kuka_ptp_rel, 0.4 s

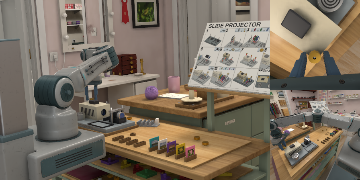R joints -10 77 77 58 -72 86 -150, 599 403 125, 0 0 -100, -57 82 0, 35. Torso joints 509. Base. Camera -792 -1128 505, 74 65 -17, 65 -75 -5

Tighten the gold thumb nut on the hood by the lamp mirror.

PTP_REL {A1 -0.28, A2 -1.57, A3 -3.32, A4 0.55, A5 2.90, A6 -1.99, A7 43.95}
GRIP(0.0)
SET_torso({t1 1.1})
